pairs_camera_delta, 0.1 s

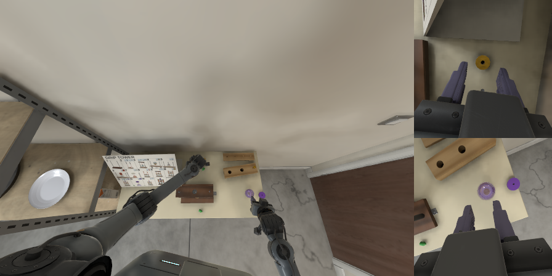R 266 335 743, 8 -1 100, 98 17 -8, 33. L -125 208 975, -37 34 86, 10 -91 41, 50. Base. Head 11 66. Camera 1037, 0 -41 -91

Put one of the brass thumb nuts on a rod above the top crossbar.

R: position x=+0 y=+0 z=+0 | L: position x=-5 y=+4 z=+12 | base forward=+0 left=+0 turn_left=+0.0 | head pan=-0.1 tilt=+0.0
